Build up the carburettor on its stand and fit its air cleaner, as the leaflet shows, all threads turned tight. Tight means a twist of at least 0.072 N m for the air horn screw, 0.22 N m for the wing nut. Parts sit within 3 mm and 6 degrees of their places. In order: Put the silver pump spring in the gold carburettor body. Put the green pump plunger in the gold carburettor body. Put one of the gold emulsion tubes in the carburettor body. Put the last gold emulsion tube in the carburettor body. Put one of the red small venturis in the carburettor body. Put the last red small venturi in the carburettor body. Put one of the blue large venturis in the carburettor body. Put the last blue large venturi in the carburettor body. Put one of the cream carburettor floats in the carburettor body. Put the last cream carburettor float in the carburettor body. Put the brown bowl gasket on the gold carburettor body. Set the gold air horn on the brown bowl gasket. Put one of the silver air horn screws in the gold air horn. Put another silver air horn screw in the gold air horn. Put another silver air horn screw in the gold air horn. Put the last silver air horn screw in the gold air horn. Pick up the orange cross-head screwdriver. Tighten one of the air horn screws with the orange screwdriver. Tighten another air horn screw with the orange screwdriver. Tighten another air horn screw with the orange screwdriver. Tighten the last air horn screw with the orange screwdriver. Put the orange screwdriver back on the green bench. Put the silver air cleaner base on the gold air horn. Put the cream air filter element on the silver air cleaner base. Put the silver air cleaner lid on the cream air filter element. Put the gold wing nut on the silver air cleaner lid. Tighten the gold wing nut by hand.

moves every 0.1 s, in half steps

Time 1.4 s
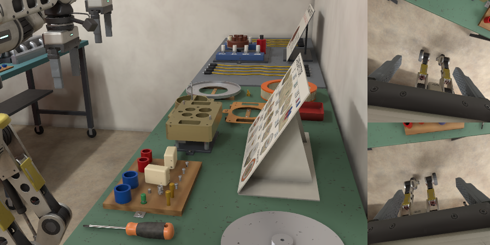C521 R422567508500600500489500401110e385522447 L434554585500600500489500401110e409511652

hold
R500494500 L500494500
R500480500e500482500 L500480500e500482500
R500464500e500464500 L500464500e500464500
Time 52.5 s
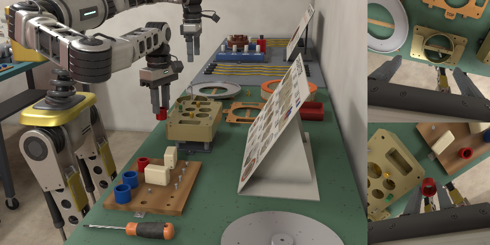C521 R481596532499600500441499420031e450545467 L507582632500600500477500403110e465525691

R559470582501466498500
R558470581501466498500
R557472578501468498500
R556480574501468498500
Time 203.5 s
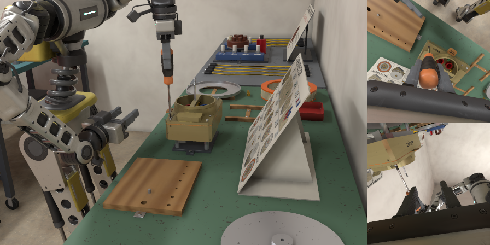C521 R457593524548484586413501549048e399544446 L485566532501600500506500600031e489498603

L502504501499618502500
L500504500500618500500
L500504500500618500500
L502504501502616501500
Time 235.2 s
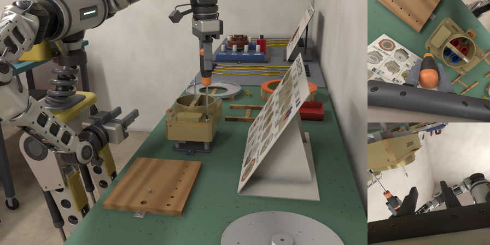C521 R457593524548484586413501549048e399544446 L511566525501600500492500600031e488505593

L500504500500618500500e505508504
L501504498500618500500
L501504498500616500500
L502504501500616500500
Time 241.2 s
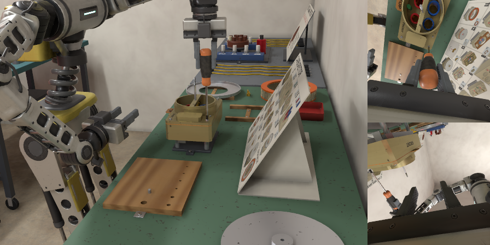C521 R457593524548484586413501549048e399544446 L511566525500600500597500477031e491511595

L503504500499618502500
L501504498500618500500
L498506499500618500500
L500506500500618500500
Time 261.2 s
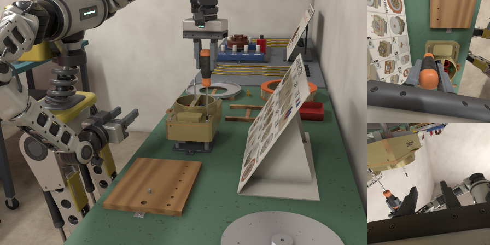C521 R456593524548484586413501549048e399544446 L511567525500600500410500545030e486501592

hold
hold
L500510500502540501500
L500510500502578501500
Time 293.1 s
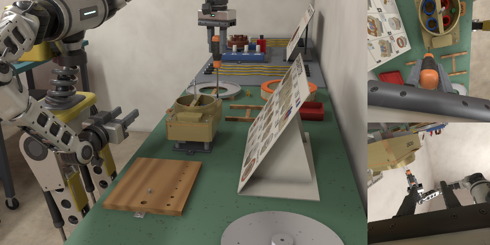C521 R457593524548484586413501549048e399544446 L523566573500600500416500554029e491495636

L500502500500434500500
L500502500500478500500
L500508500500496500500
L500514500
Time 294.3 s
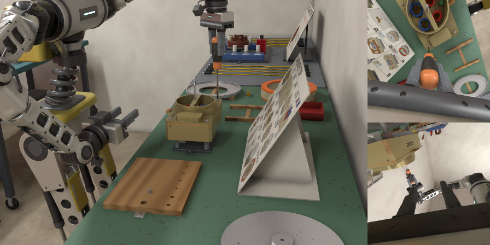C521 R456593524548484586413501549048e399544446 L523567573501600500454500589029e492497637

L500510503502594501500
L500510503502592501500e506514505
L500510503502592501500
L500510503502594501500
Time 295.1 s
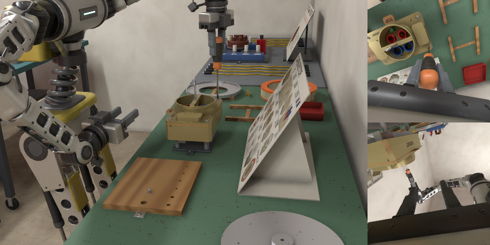C521 R456593524548484586413501549048e399544446 L523567573501600500579500562029e495504639

L500500500500488500500
hold
hold
hold
hold
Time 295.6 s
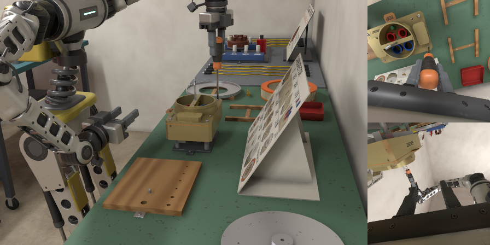C521 R457593524548484586413501549048e399544446 L523567573501600500570499572029e495504639

L502490501
L500480500
L500468500
L500468500500494500500
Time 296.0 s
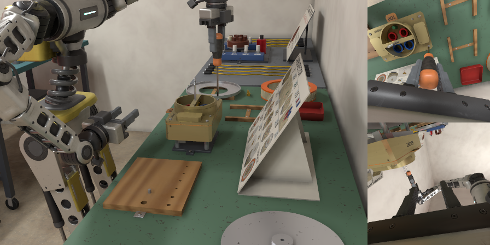C521 R457593524548484586413501549048e399544446 L523563573501600500569500572029e494502639

L499472502500462500500
L490476502502430501500
L471486507502416501500
L454496512500412500500e481470520
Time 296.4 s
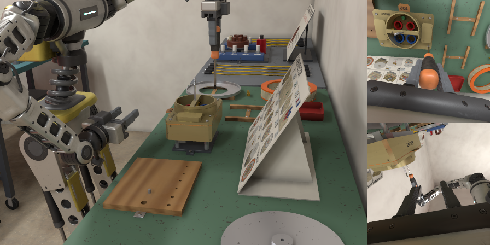C521 R457593524548484586413501549048e399544446 L520558574500600501532499595029e492498640

L445500517500412500500e477468525
L440500516500412500500e475468524
L440502516500410500500
L440502516500410500500
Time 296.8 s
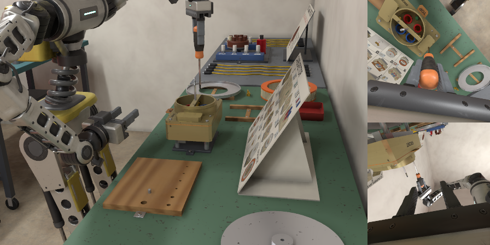C521 R457593524548484586413501549048e399544446 L508558577500600500465500594029e487491645

L443502516500412500500
L453506513500418500500
L471514507500448503500
L490518502
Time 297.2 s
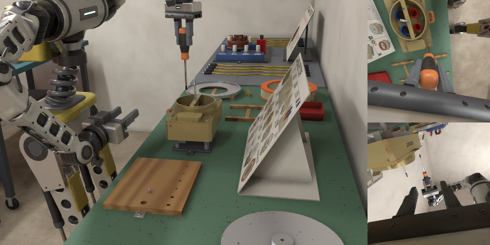C521 R456593524548484586413501549048e399544446 L497560580500600500421500561029e483486648

L500512500
L500504500
hold
hold
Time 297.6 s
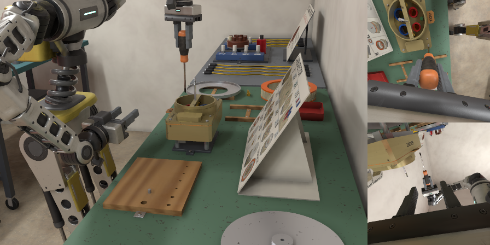C521 R457593524548484586413501549048e399544446 L497562580499600500420499560029e483487648

L498510499498500499500
L497522497
L498522499
L501516498
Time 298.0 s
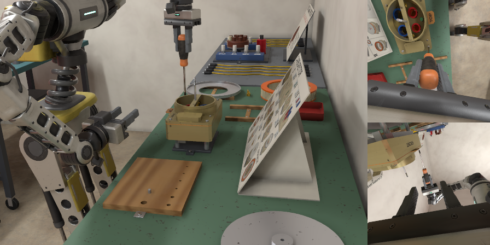C521 R457593524548484586413501549048e399544446 L497565580500600500420500560029e484488647

hold
L500504500
hold
hold
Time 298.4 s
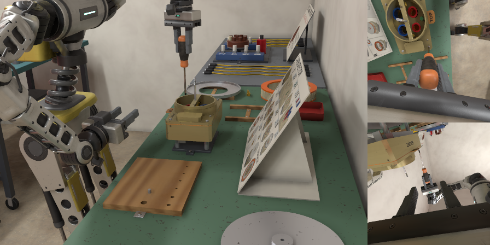C521 R457593524548484586413501549048e399544446 L497566580500600500420500560029e484488647

L500504500499548502500e505510507
L502506501499598502500
L502506501499616502500
L502506501499616502500
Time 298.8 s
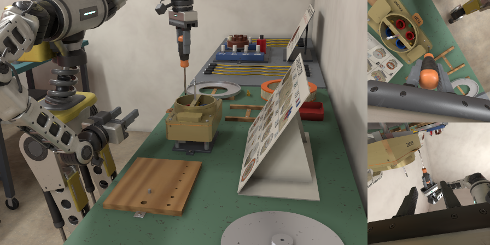C521 R456593524548484586413501549048e399544446 L497566580500600500466500594029e486492649

L499506502500618500500e512524507
L499504502500618500500
L500504503500618500500
L500504503502618501500
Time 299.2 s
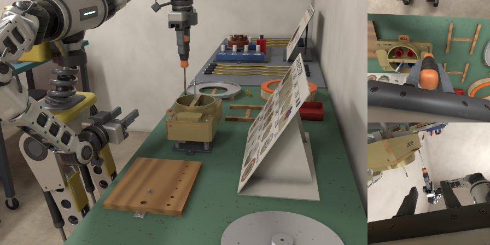C521 R457593524548484586413501549048e399544446 L497566580500600500552500585029e489498651

L502504501502616501500e510522503
L502504501502616501500
L500504503502618501500
L502504504500618500500e506518505
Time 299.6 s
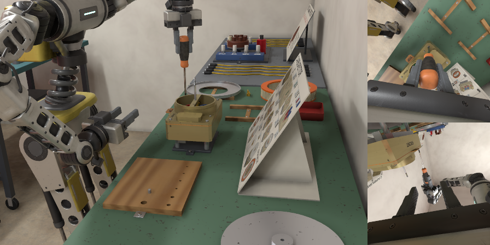C521 R457593524548484586413501549048e399544446 L497566580500600500599500514029e491503651

L502504504500618500500
L502504501501618498500
L502504501501618498500
L503504503501616498500e506516499
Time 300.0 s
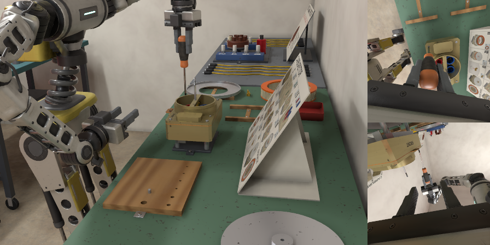C521 R457593524548484586413501549048e399544446 L497566580500600500573500431029e493507652

L503504503501616498500
L502504501501618498500
L503504500501618498500e504512498
L503504500501618498500
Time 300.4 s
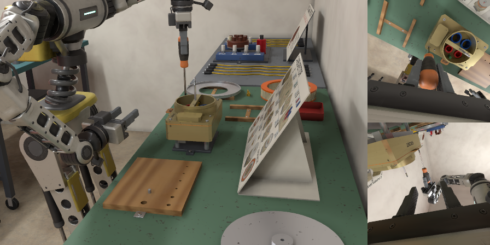C521 R457593524548484586413501549048e399544446 L497566580500600500493500400029e494510652

L503502500501616498500
L502502501500608497500
L502502501498568499500
hold
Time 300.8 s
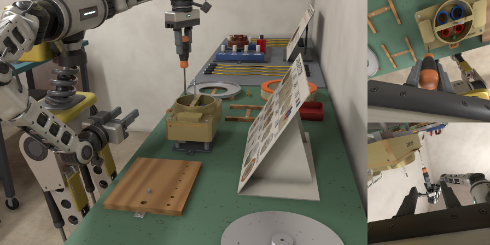C521 R457593524548484586413501549048e399544446 L497566580500600499428499431029e495514652

L503502500501504498500
hold
hold
L502494501
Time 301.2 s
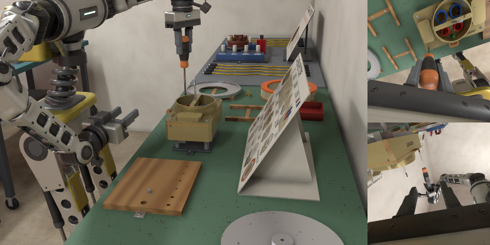C521 R457593524548484586413501549048e399544446 L497566580500600500427500432029e495514652

L500488500501490498500e497486497
L501488498501450498500e495478496
L501494498500406500500e496482499
L500500500499388502500
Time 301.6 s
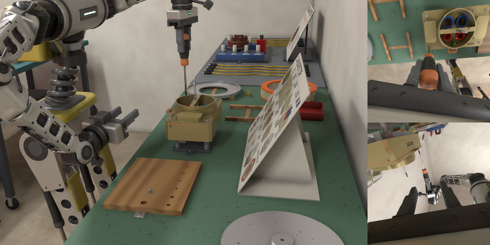C521 R457593524548484586413501549048e399544446 L497564580500600500457500410029e494510652

L500500500500384500500
L500500500500384500500e493480502
L500498500498384499500
L499498502500384500500
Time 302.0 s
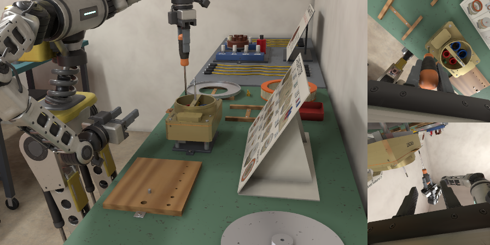C521 R457593524548484586413501549048e399544446 L497564580500600500542500409029e493507652

L499500502500384500500e493482499
L500500500500384500500
L500498500498384499500
L500500500500384500500e491476498
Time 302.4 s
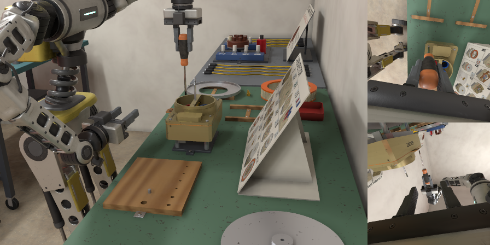C521 R457593524548484586413501549048e399544446 L497564580500600500597500476029e491503652

L500500500500384500500
L500498500500384500500
L500500500500384500500
L500500500500384500500e488474495
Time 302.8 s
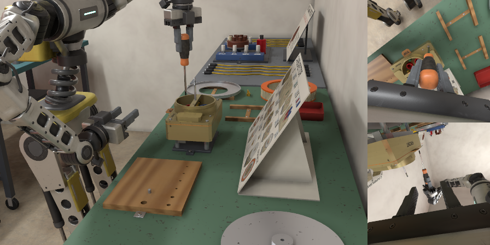C521 R457593524548484586413501549048e399544446 L497565580500600500580500560029e490499651

L498498499500384500500
L498498499500384500500
L500500500500384500500e486474491
L500500500500384500500
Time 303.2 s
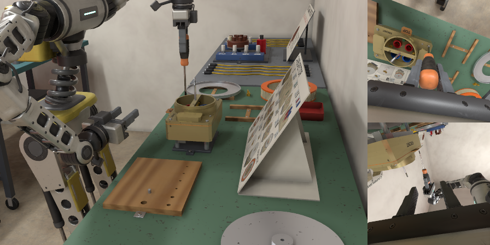C521 R457593524548484586413501549048e399544446 L497565580500600500504500600029e487493649

L500500500500384500500
L500500500500384500500
L500500500500392500500e483468486
L498506499500434500500
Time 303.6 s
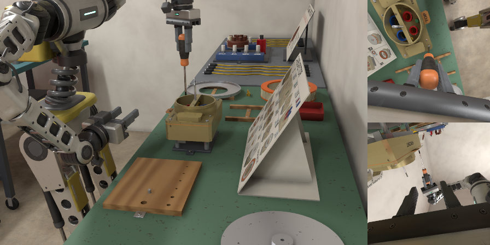C521 R457593524548484586413501549048e399544446 L497565580500600500426500568029e483487647

L500514500500486500500
L500512500500546500500
L500504500500594500500
L500504500500614500500
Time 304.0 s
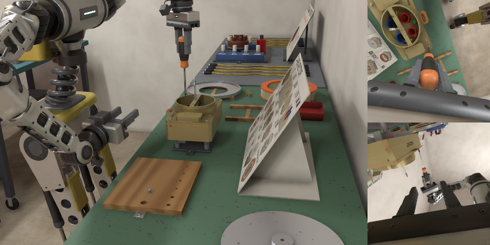C521 R457593524548484586413501549048e399544446 L497566580500600500447500585029e485489647

L502504501500618500500
L500504503500618500500e512526510
L500504503500618500500
L502504501500618500500
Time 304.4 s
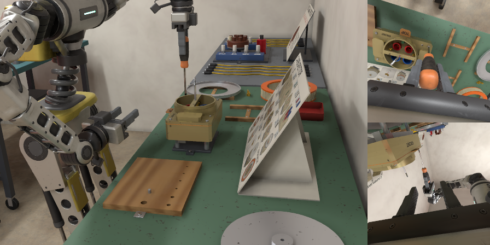C521 R456593524548484586413501549048e399544446 L497566580500600500532500595029e488495650

L502504501500618500500
L502504501500618500500e509522505
L502504501500618500500
L502504501500618500500
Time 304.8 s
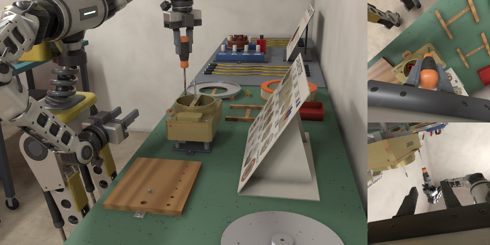C521 R456593524548484586413501549048e399544446 L497566580500600500594500535029e490500651

L502504501500618500500
L502504501500618500500e506518502
L502504501500618500500
L500504500501618498500
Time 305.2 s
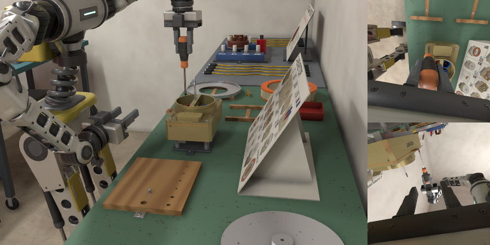C521 R456593524548484586413501549048e399544446 L497566580500600500586500450029e492505652

L502504501500618500500e507518501
L502504501500618500500
L502504501500618500500
L502504501500618500500e506518499
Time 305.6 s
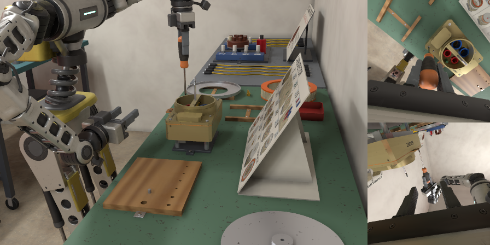C521 R457593524548484586413501549048e399544446 L497566580500600500516500401029e493509652

L502504501500618500500
L500504500500618500500
L500504500501610498500e504514498
L500504500500570500500
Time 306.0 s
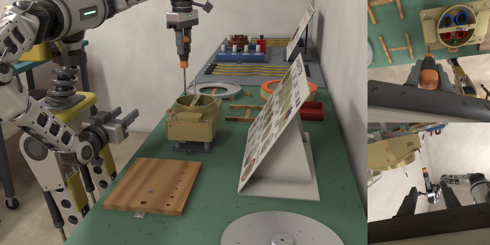C521 R457593524548484586413501549048e399544446 L497566580500600500435500424029e494512652

L502504501500526500500
hold
hold
L500496500
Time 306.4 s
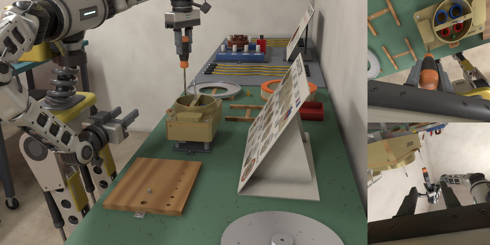C521 R457593524548484586413501549048e399544446 L497566580500600500427500432029e494512652

L500488500500492500500
L500488500500452500500
L502496501500408500500e496484499
L502500501500388500500
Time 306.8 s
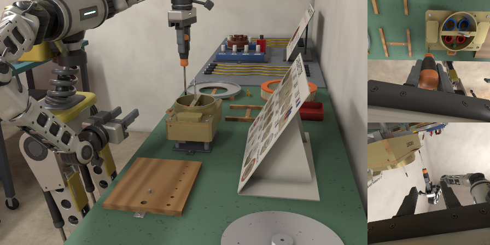C521 R457593524548484586413501549048e399544446 L497565580500600500467500406029e494510652

L500498500500384500500
L500500500500384500500e494480498
L500500500500384500500
L500498500500384500500
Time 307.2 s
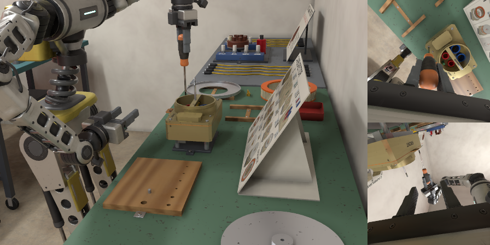C521 R457593524548484586413501549048e399544446 L497565580500600500552500415029e493506652

L500500500500384500500e493480499
L500500500498384499500
L500498500500384500500
L500498500500384500500e490478497
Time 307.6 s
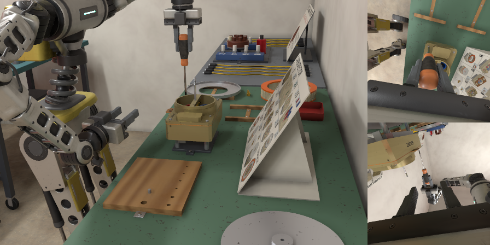C521 R457593524548484586413501549048e399544446 L497565580500600500599500487029e491502651

L500500500500384500500
L497500500500384500500
L499500502500384500500e490474497
L500500500500384500500
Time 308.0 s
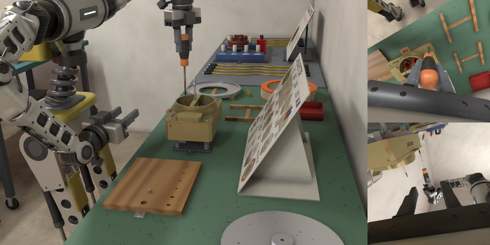C521 R457593524548484586413501549048e399544446 L497565580500600500573500568029e489497651

L500500500500384500500
L500500500500384500500e486474491
L498498499500384500500
L498498499500384500500
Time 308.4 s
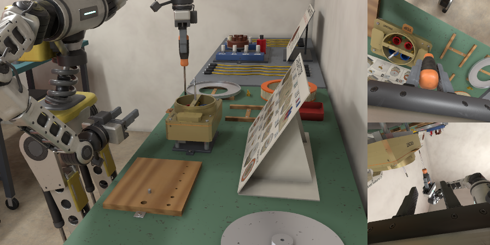C521 R457593524548484586413501549048e399544446 L497565580500600500493500600029e486492649

L500500500500384500500
L500500500500384500500e481468485
L501500498500392500500
L501506498500434500500
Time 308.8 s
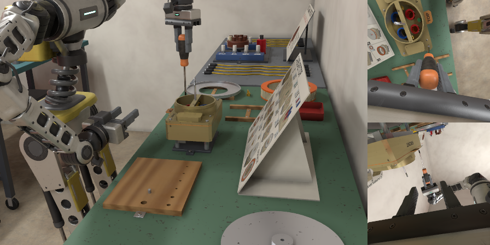C521 R457593524548484586413501549048e399544446 L497565580500600500423500563029e483485646

L500514500500486500500
L499512502500546500500
L499504502500592500500
L500504503500614500500
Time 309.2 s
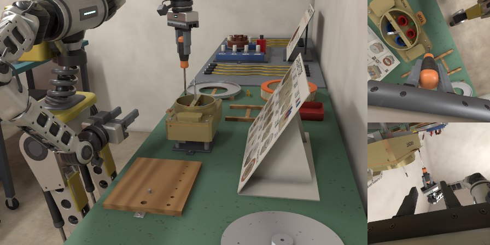C521 R457593524548484586413501549048e399544446 L497566580500600500456500590029e484488647

L502504501500618500500e515528510
L500504500500618500500
L500504500501618498500
L500504503500618500500
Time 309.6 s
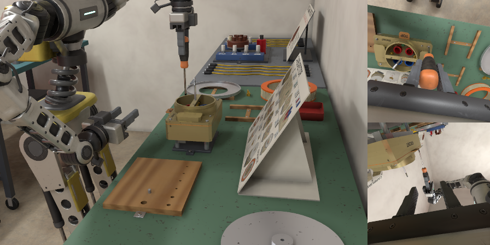C521 R456593524548484586413501549048e399544446 L497566580500600500542500591029e488494649

L500504503500618500500e511526509
L500504503500618500500
L502504501500620500500
L502504501500618500500e510522503
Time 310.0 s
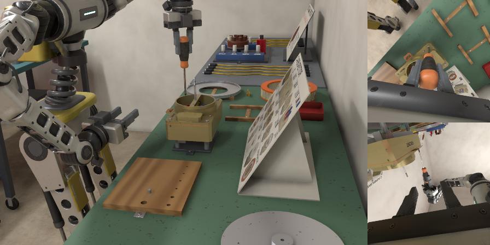C521 R457593524548484586413501549048e399544446 L497566580500600500597500525029e490500651

L502504501500618500500
L502504501501618498500
L502504501501618498500e507520501
L502504501500618500500
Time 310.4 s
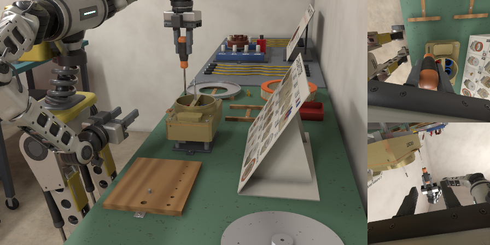C521 R456593524548484586413501549048e399544446 L497566580500600500580500441029e492504652

L502504501500618500500
L502504501500618500500e506518502
L502504501500618500500
L502504501500618500500
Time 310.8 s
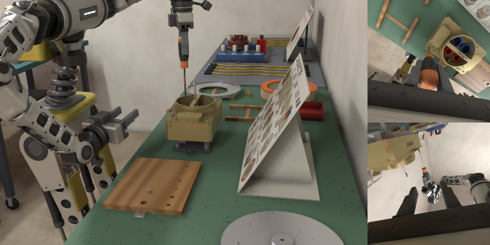C521 R457593524548484586413501549048e399544446 L497567580500600500505500400029e493508652

L500504500500618500500e506518499
L500504500501618498500
L500504500501612498500
L502504501500570500500e502508501
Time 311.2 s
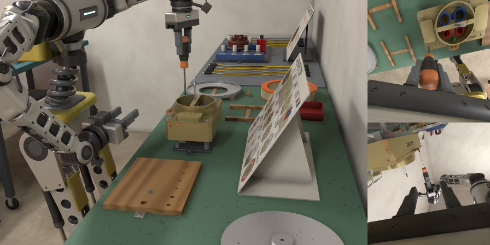C521 R457593524548484586413501549048e399544446 L497567580500600500430500428029e494512652

L502504501500524500500
hold
hold
L502496501500502500500
L502490501500494500500
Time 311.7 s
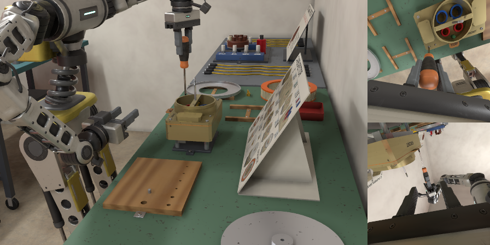C521 R457593524548484586413501549048e399544446 L497566580500600500427500432029e494511652

L502490501500452500500
L500494500500408500500
L500498500500388500500e494480498
L500500500500384500500
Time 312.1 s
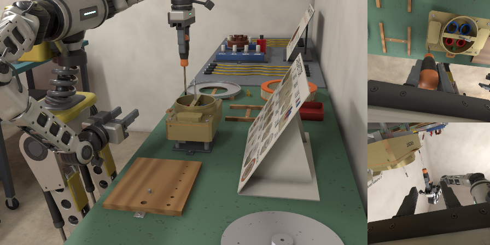C521 R457593524548484586413501549048e399544446 L497565580500600500477500403029e493509652

L500500500500384500500
L500500500500384500500e493480499
L500498500500384500500
L500498500498384499500
